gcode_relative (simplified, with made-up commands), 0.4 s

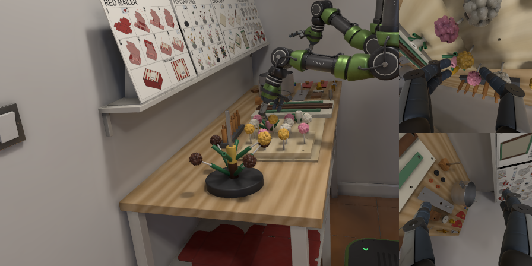R 458 -507 308, 68 -52 -52, 41 -31 86, 126, tips 0 -75 146, 12 74 147, -12 74 147. L 499 68 122, 16 -51 -85, 50 78 -38, 51, tips 0 35 145, 12 -34 146, -12 -34 146. Base. Camera 191 1496 507, 38 -88 -29, -92 -36 -12

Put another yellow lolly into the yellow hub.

T2 G91 G1 X-1.5 Y-8.6 Z-20.5 A0.0 B0.0 C0.0 S45.5
T2 M100 (thumb) 0.0 -3.2 0.0
T2 M100 (index) 0.0 2.3 0.0
T2 M100 (middle) 0.0 2.0 -0.1
